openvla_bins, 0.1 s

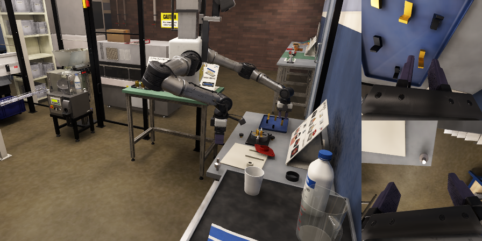R 190 78 1270, -1 92 38, -19 38 -91, 94. L 716 -27 1844, -1 92 39, 96 11 -24, 30. Camera 746, 1 -92 -39

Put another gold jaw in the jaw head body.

128 128 128 128 128 128 255 128 133 130 128 128 128 82
